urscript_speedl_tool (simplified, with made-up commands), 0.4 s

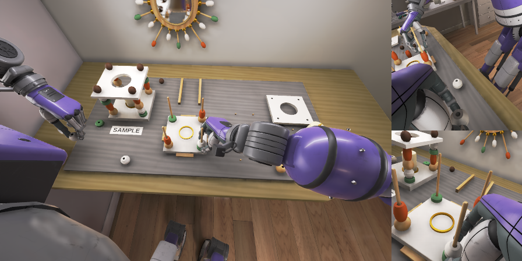R 21 433 216, -39 92 -6, -17 0 98, 15, tips 15 27 124, 15 68 125, 6 44 63, -10 42 56. L -353 394 222, -6 94 -32, -98 0 18, 10, tips 15 -30 124, 15 -66 125, 6 -43 68, -10 -40 60. Base. Head 20 59. Camera 494, 0 86 52, 100 0 0

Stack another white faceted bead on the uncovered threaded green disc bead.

right: speedl(in_tool([-0.070, -0.013, -0.101, 0.00, 0.00, 0.00]), a=5)
right: rq_move(191)
right: set_thumb([0.000, -0.016, 0.000])
right: set_index([0.000, 0.012, 0.000])
right: set_middle([0.000, 0.000, 0.015])
right: set_ring([0.000, -0.003, 0.013])
left: speedl(in_tool([-0.087, -0.177, -0.123, 0.00, 0.00, 0.00]), a=5)
left: rq_move(255)
left: set_thumb([0.000, 0.000, 0.000])
left: set_index([0.000, 0.000, 0.000])
left: set_middle([0.000, 0.000, -0.008])
left: set_ring([0.000, -0.003, -0.004])
set_base([0.000, 0.000, 0.000])
set_head([0.00, 0.00])
